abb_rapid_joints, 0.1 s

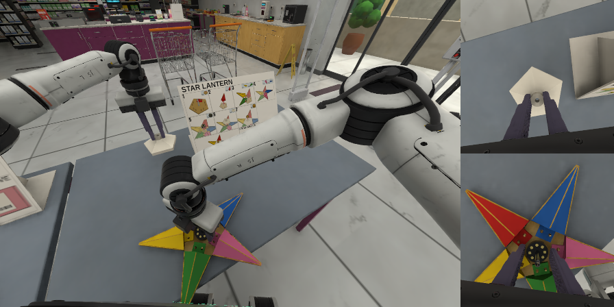R joints 99 -7 -109 101 -85 69 -48, 296 91 25, 0 -1 -100, -44 -90 0, 50. L joints 92 36 -85 62 -92 96 -130, 589 296 131, 0 0 -100, 41 -91 0, 24. Torso joints 325. Base. Camera 151 4 496, 70 3 -72, 4 -100 0
T_ROB_R: MoveAbsJ [98.6,-7.2,-108.8,100.9,-84.9,69.3,-48.4], vmax, fine, tool0;
T_ROB_R: g_MoveTo 50.0;
T_ROB_L: MoveAbsJ [91.7,36.0,-84.9,61.8,-91.7,96.1,-130.1], vmax, fine, tool0;
T_ROB_L: g_MoveTo 24.3;
Set_torso [325.4];
Set_base [0.0,0.0,0.0];

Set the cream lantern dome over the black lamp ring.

T_ROB_R: MoveAbsJ [98.8,-7.1,-108.6,101.0,-84.8,69.5,-48.4], vmax, fine, tool0;
T_ROB_R: g_MoveTo 57.0;
T_ROB_L: MoveAbsJ [91.6,36.3,-84.9,62.7,-91.6,96.1,-129.5], vmax, fine, tool0;
T_ROB_L: g_MoveTo 13.2;
Set_base [0.0,0.1,0.0];
